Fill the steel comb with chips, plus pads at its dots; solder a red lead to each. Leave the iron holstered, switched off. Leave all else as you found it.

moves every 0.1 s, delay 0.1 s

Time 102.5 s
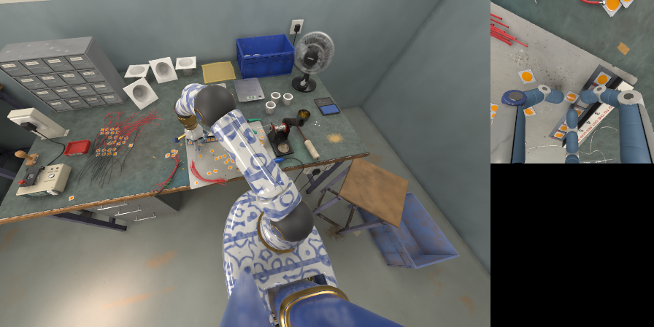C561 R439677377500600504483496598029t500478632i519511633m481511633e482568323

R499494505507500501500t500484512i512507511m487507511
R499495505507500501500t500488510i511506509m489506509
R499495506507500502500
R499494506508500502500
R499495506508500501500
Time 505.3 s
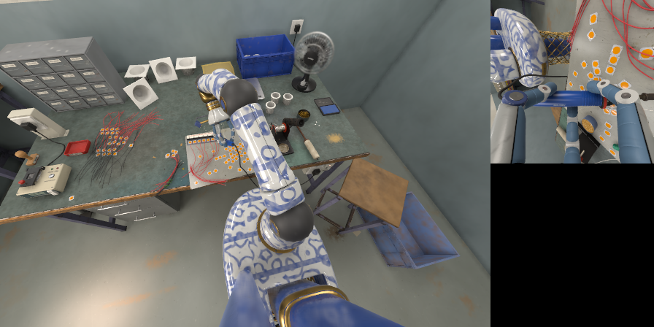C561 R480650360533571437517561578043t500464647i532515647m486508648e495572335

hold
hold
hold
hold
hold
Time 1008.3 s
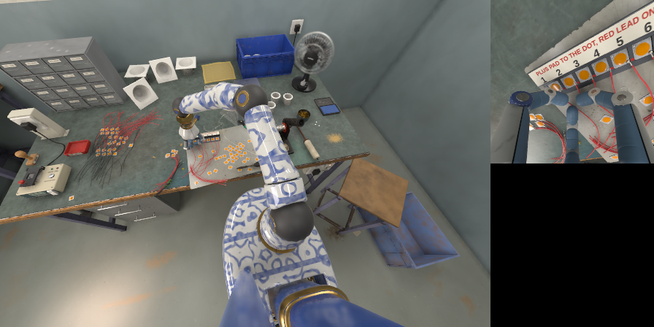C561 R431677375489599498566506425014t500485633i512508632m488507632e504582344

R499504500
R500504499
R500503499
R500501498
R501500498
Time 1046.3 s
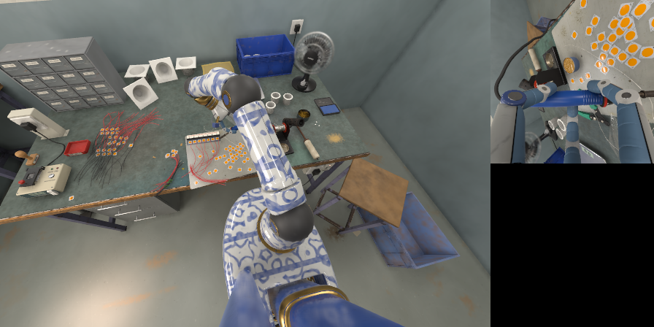C561 R493649383568572489447560560043t500464646i533515647m487508647e497569334

hold
hold
hold
hold
hold
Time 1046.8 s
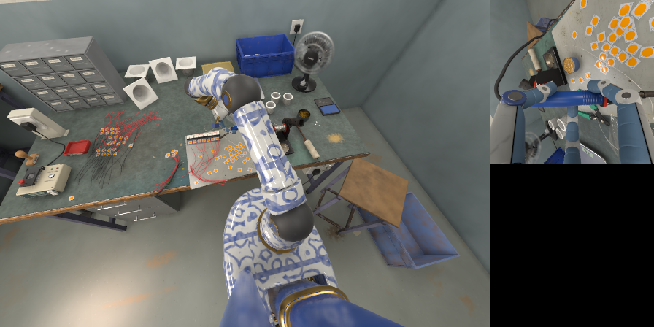C561 R493649383568572489447560560043t500464646i533515647m487508647e497569334

hold
hold
hold
hold
hold
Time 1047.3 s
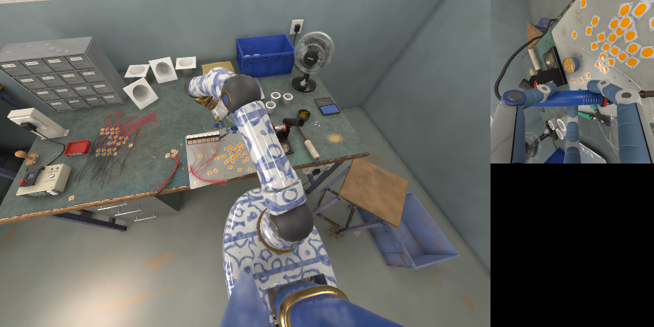C561 R493649383568572489447560560043t500464646i533515647m487508647e497569334

hold
hold
hold
R500500500
R499501501
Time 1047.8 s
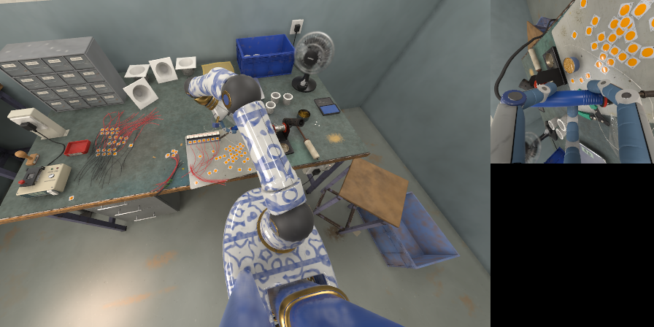C561 R493649383568572489447560560043t500464646i533515647m487508647e497569334

R499502501
R499502500
hold
R500500500
hold
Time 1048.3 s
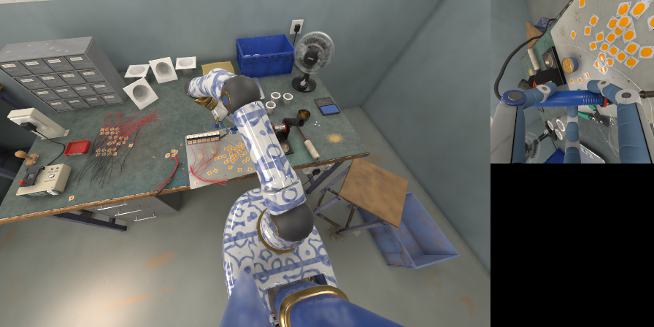C561 R493650384568572489447560560043t500464646i533515647m487508647e497570334

hold
hold
hold
hold
R500500500
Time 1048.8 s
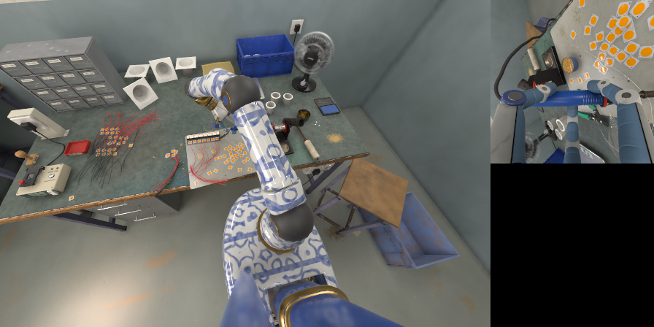C561 R493650384568572489446560560043t500464646i533515647m487508647e497570334

hold
hold
hold
hold
hold
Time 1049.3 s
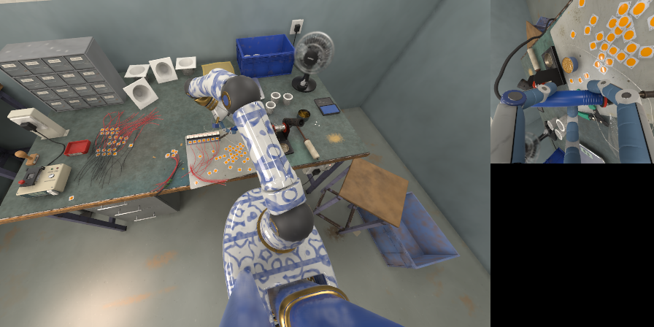C561 R493650384568572489446560560043t500464646i533515647m487508647e497570334

hold
hold
hold
hold
hold
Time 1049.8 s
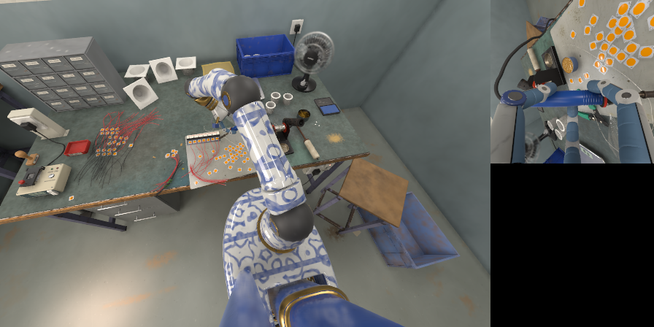C561 R493650384568572489446560560043t500464646i533515647m487508647e497570334

hold
hold
hold
hold
hold
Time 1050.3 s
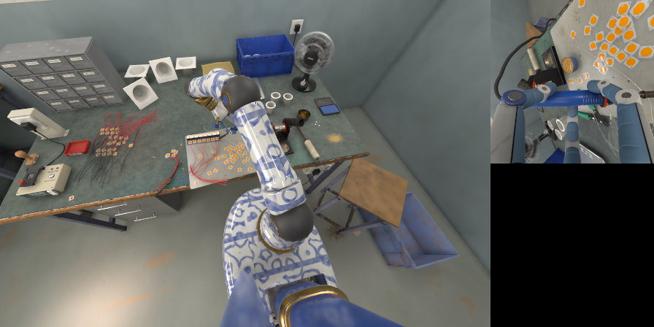C561 R493650384568572489446560560043t500464646i533515647m487508647e497570334

hold
hold
hold
hold
hold
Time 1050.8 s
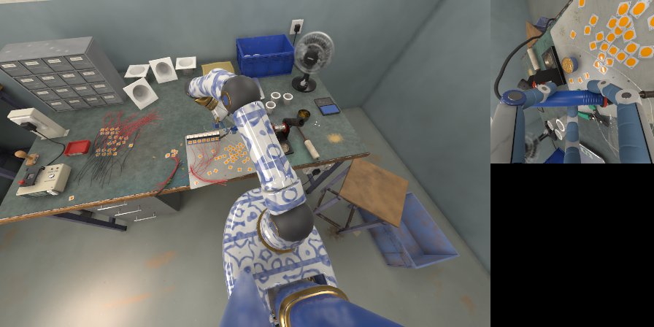C561 R493650384568572489446560560043t500464646i533515647m487508647e497570334

hold
hold
hold
hold
hold
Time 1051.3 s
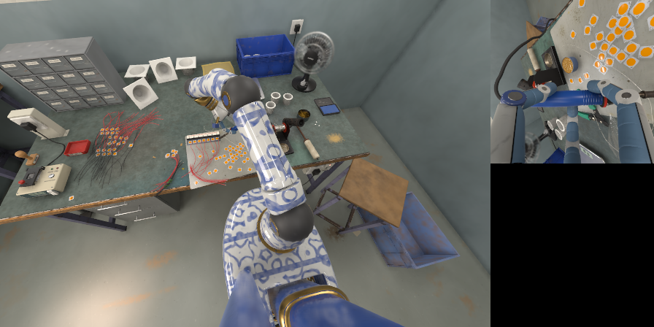C561 R493650384568572489446560560043t500464646i533515647m487508647e497570334

hold
hold
hold
hold
hold
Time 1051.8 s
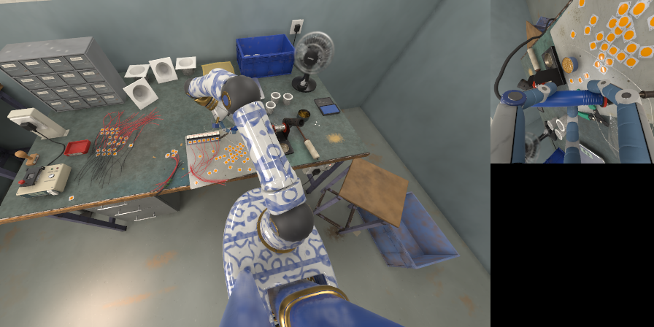C561 R493650384568572489446560560043t500464646i533515647m487508647e497570334

hold
hold
hold
hold
hold
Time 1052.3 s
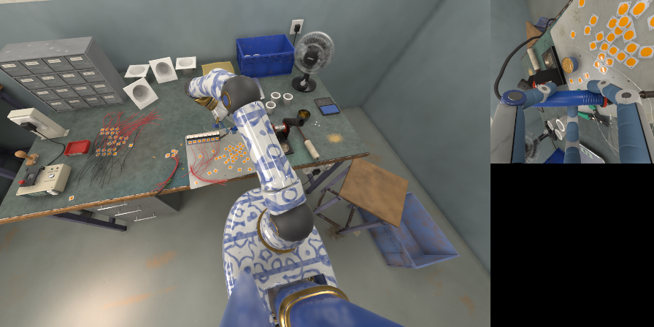C561 R493650384568572489446560560043t500464646i533515647m487508647e497570334

hold
hold
hold
hold
hold
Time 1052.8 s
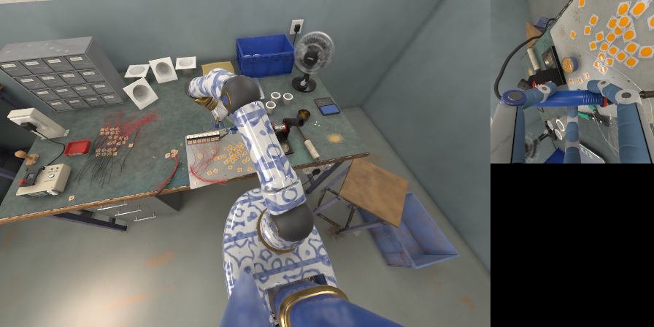C561 R493650384568572489446560560043t500464646i533515647m487508647e497570334

hold
hold
R500499499
R501497500
R504496500
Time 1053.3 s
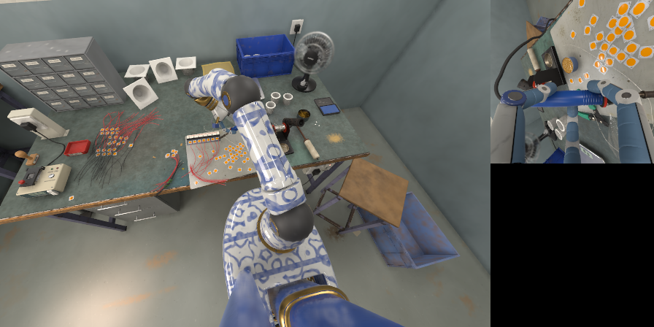C561 R493650384568572489446560560043t500464646i533515647m487508647e497570334

R506495501
hold
R502498500
hold
hold
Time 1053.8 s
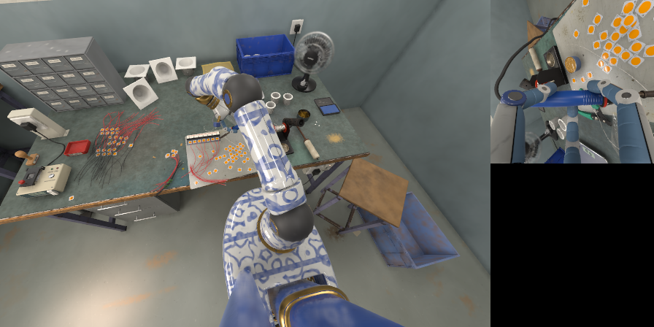C561 R494648384568572489446560560043t500464646i533515647m487508647e498568334

R500500500
hold
hold
hold
hold
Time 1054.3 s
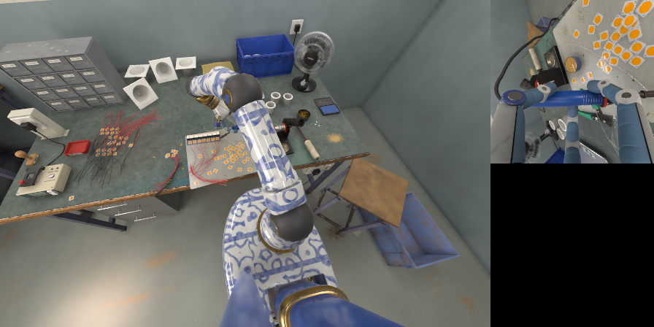C561 R494648384568572489447560560043t500464646i533515647m487508647e498568334

hold
hold
R492498499
R484496497
R477496496
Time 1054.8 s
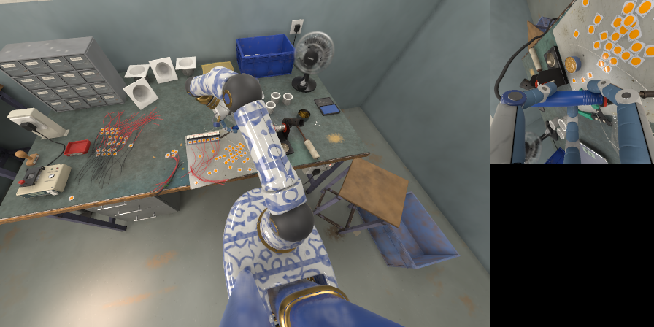C561 R493648384568572489446560560043t500464646i533515647m487508647e497569334

R474498495
R471499495
R470500495
R470500495
R472501494
